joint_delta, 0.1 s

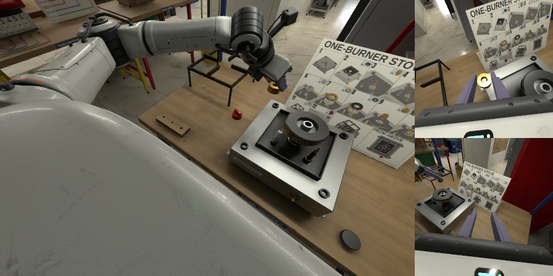R joints 119 101 -96 127 -80 56 0, 457 -334 1113, 73 39 -56, 47 -88 -1, 42. L joints 83 46 -79 106 -124 64 46, 621 152 990, 67 -22 -71, -31 -95 0, 41. Torso joints 341. Base. Camera 127 46 1300, 46 37 -81, 63 -78 0

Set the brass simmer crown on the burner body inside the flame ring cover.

R501499501500501501500500 L535470515533528547515490 B500500500
